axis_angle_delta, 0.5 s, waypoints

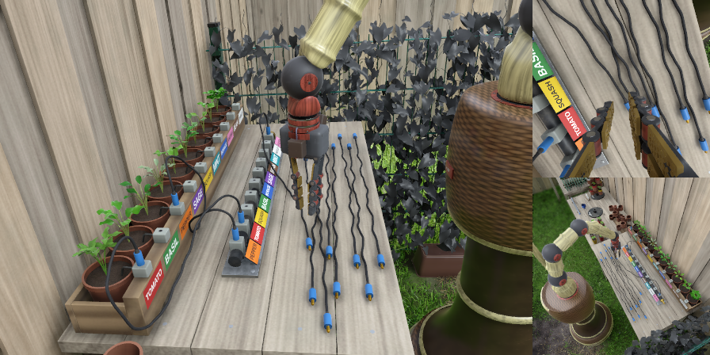R 561 205 95, 0 0 -100, -93 37 0, 22. Base. Camera 524 1026 579, 13 -88 -45, -99 -11 -7

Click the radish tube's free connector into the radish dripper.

position: -0.5 4.1 -3.0; rotation: 0.17 -0.03 0.98 24.1
base: 0.0 0.0 0.0
